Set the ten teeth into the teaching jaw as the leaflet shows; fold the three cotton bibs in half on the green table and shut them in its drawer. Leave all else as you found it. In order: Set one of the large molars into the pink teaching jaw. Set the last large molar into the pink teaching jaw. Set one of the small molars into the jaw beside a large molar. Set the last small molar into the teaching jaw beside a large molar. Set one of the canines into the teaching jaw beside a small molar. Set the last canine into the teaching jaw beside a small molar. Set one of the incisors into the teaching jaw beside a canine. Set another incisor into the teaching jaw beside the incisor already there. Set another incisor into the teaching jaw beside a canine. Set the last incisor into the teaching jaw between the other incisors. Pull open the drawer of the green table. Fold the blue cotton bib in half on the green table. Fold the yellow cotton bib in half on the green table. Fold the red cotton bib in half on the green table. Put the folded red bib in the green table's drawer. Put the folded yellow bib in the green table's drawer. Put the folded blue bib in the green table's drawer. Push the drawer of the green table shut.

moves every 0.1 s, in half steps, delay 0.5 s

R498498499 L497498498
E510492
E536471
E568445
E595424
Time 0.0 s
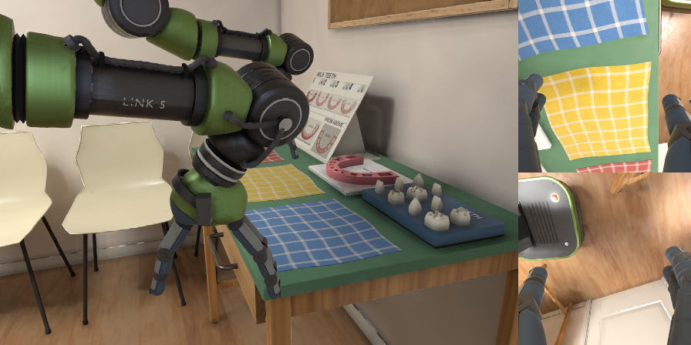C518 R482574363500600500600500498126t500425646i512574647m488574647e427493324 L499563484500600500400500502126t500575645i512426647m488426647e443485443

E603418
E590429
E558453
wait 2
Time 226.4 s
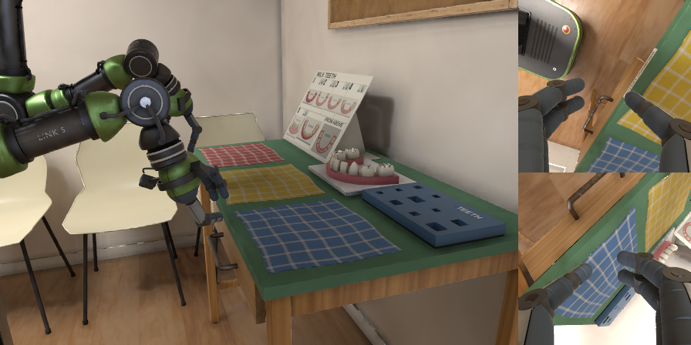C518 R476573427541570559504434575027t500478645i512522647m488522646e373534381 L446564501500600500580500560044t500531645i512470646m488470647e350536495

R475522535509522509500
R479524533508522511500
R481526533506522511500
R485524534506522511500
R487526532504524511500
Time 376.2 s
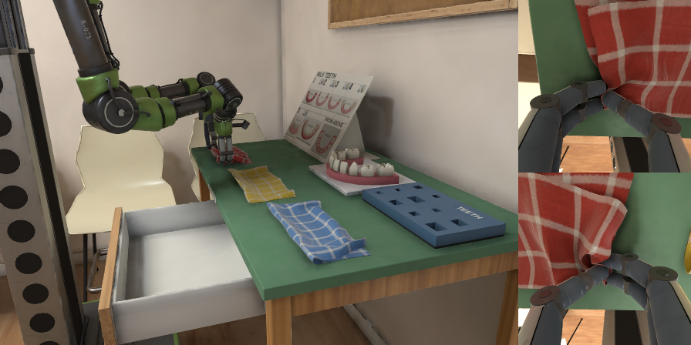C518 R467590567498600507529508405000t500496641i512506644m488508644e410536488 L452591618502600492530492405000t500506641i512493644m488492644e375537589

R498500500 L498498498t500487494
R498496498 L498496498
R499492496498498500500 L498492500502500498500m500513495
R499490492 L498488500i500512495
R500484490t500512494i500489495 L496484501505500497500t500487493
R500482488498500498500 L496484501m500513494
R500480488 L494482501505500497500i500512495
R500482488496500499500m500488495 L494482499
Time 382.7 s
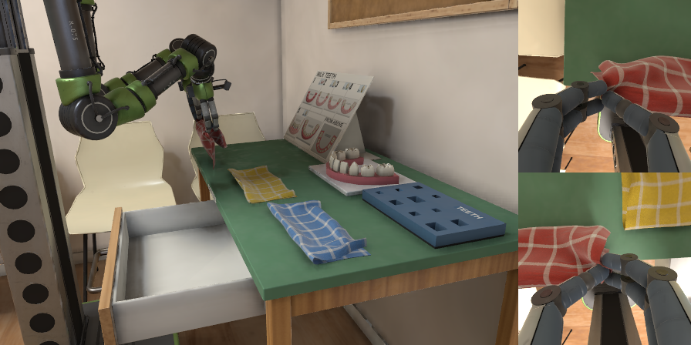C518 R460561554514599504530499405000t500496641i512506644m488506645e400537479 L443561611516599505529500404000t500506642i512494644m488493645e362537579

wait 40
R501496494 L501496494
R504492488 L502494488
R505488481 L505490481
R508484475 L506490473
R511480469500500502500 L511488465500500502500
R514476462499500504500 L514488460
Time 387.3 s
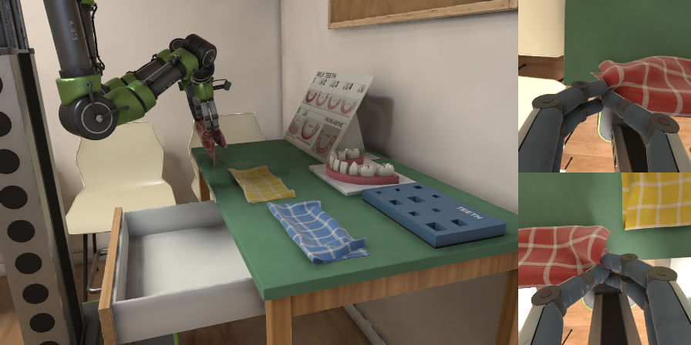C518 R460561554514599504530499405000t500496641i512506644m488506645e400537479 L443561611516599505529500404000t500506642i512494644m488493645e362537579

R516478458 L517488456499500504500
R519482456499500504500 L517490454499500504500
R519488454499500504500 L519492454499498506500
R519490454499500504500 L519494454497498506500
R519492454497500504500 L521496455497500506500
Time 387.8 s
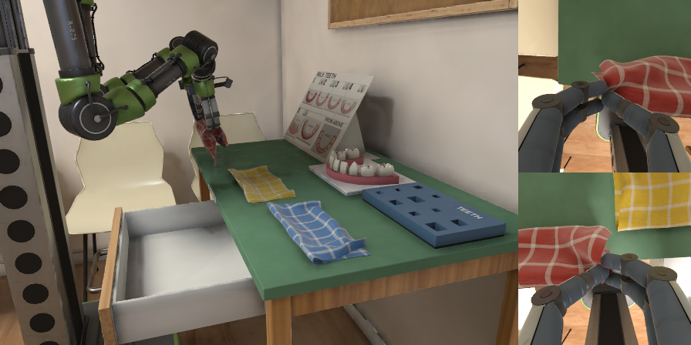C518 R462558550513599504530499405000t500496641i512506644m488506645e400537478 L444559607516599505529500404000t500506642i512494644m488493645e362537579

R521494455497500504500 L521498455497500506500
R521498453497500506500 L521500457497500506500
R521498455 L519500456497500506500
R518498458497500504500 L518498460497500506500
R516498464497500504500 L515498466
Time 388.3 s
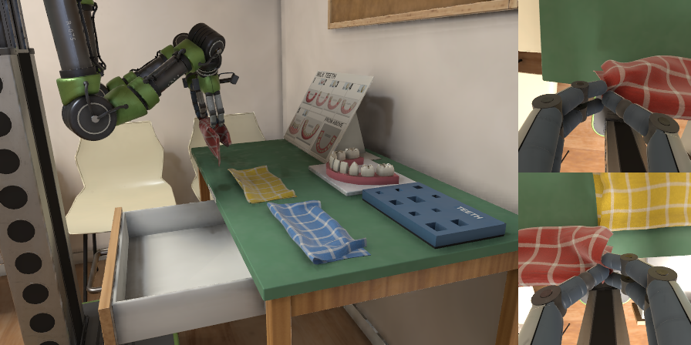C518 R466555540510599504530501405000t500496641i512506644m488506645e401537478 L448558597512599505530501405000t500506642i512494644m488493645e364537581

R510498473 L510500473499500504500
R507498481 L507500481
hold
R501500494 L501498496498500500500
hold
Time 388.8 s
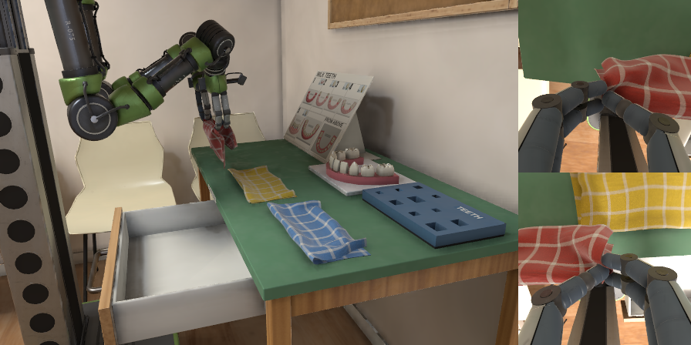C518 R470554531507600503530500405000t500496641i512506644m488506645e403537479 L453558588508600503530501405000t500506642i512494644m488493645e368537582

hold
hold
hold
R498498500
hold
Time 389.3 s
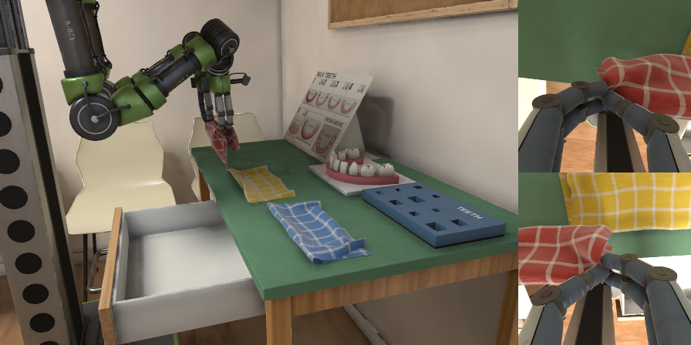C518 R473554526505600502530500405000t500496641i512506644m488506644e404537479 L455558583505600502530501405000t500506642i512494644m488493645e370537583

R498498502
hold
hold
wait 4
B499496500
B496488500
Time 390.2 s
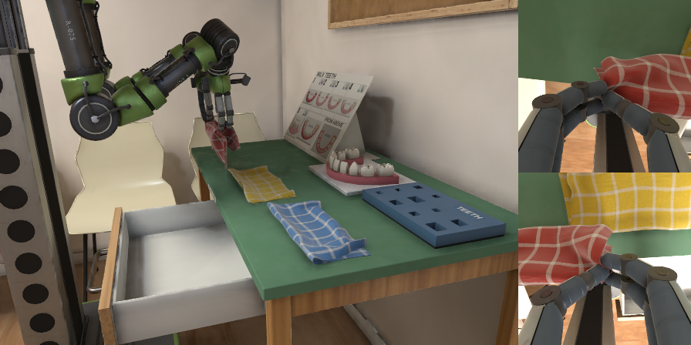C518 R473554526505600502530500405000t500496641i512506644m488506644e404537479 L455558583505600502530500405000t500506642i512494644m488493645e370537583

B493478500
L499496492502500500500 B490469500
R498500490 B487459500
L499498494 B484451499
B482445499
B480440500
B479436500
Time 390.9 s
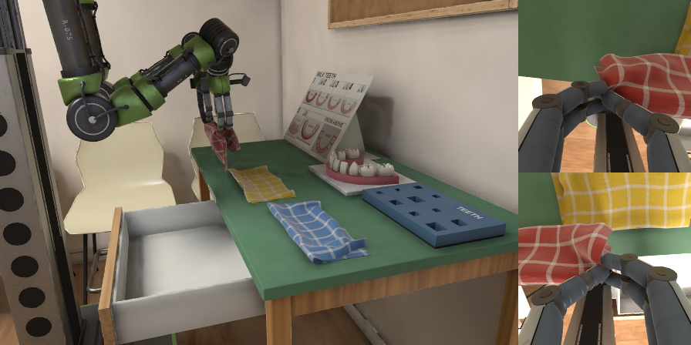C518 R473554521505600501530499405000t500496641i512506644m488506644e404537474 L455558578505600501530500405000t500505642i512494644m488493645e370537578

B479434499
B479434499
B479435500
B479438500
B481442499
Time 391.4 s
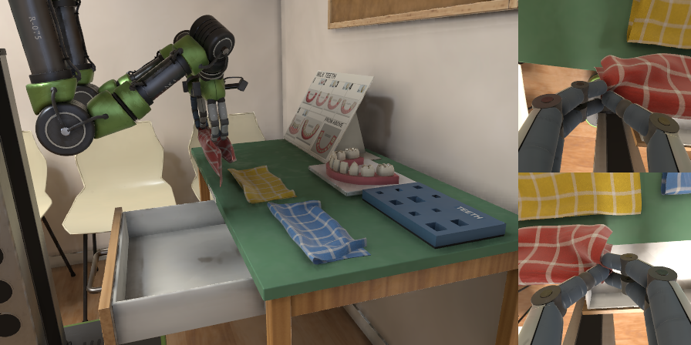C518 R472554494505600501530500404000t500496641i512506644m488506644e403537446 L454558551505600502530500405000t500506642i512494644m488493645e369537551

B483447499
B485454500
B488462500
B491471500
B494481500
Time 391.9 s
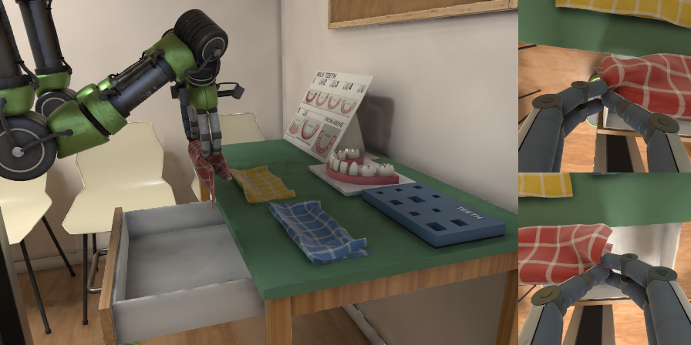C518 R471554454505600502529500404000t500496641i512506644m488506644e402537410 L453558511505600502530501404000t500506642i512494644m488493645e368537515

B497492500
hold
hold
hold
hold
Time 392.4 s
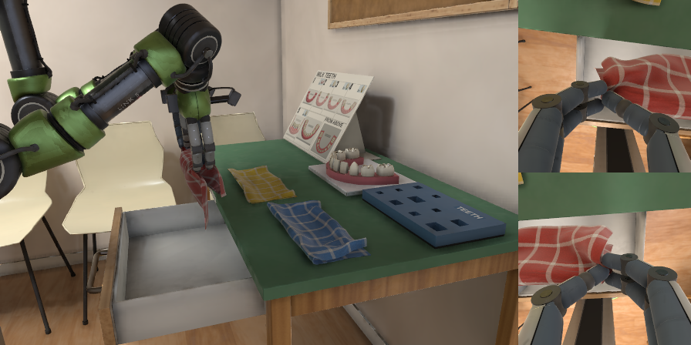C518 R470554432505600502529500404000t500496641i512506644m488506644e401537386 L453557489505600502529501404000t500506642i512494644m488493645e368537491

hold
hold
hold
hold
hold
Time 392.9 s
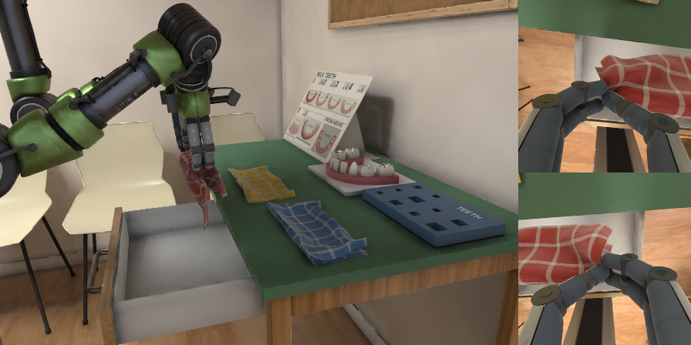C518 R470554432505600501529500404000t500496641i512506644m488506644e401537384 L453558489505600502529500404000t500506642i512494644m488493645e367537489

hold
hold
hold
hold
hold
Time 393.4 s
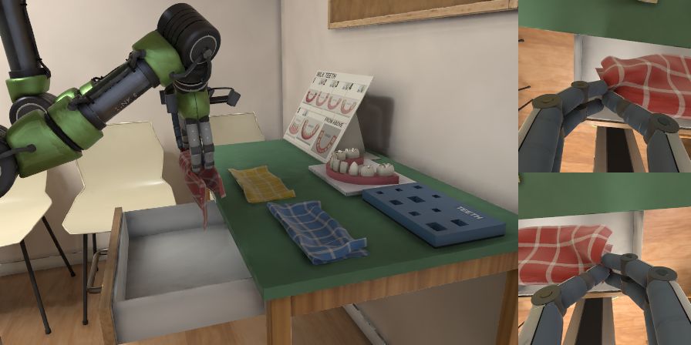C518 R470554432505600502529500404000t500496641i512506644m488506644e401537384 L453558489505600502529501404000t500506642i512494644m488493645e367537488

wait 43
R498504500 L500504500
R500508498 L500508498
R501516496500500502500 L500516498500500502500
R503522496 L503522496
R503528494499500504500 L505528497499500504500
R503534494499500504500 L505532497
R503538494499498504500 L505536497497498504500
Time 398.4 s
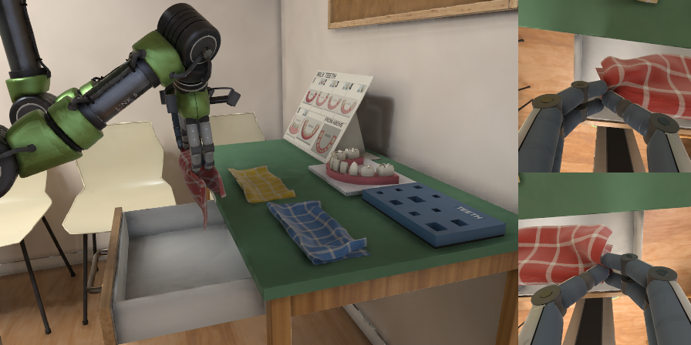C518 R470554432505600502529500404000t500496641i512506644m488506644e401537384 L453558489505600502529500404000t500506642i512494644m488493645e367537488

R503540494499498504500 L505538497
R503538494 L507538497497500504500
R503538494500500502500 L505536497
R503538496498500502500 L505536497500500502500
R505538497 L505536497
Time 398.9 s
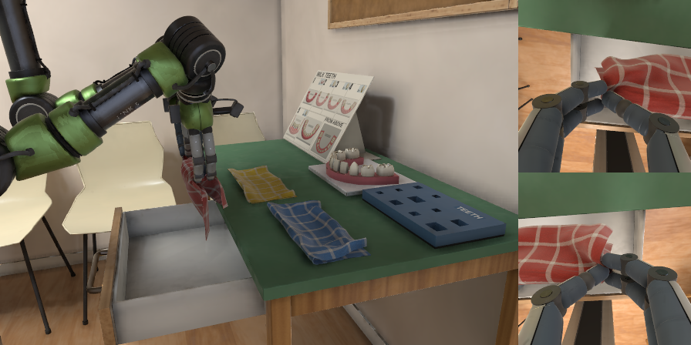C518 R471560431503600501529500404000t500496641i512506644m488506644e400537384 L454563488503600502529501404000t500506642i512494644m488493645e367537488

R504538499 L504538499
R504538499 L504538501
R502540500 L502538500
R502540500 L502538500500500500500
R500538500 L502538500
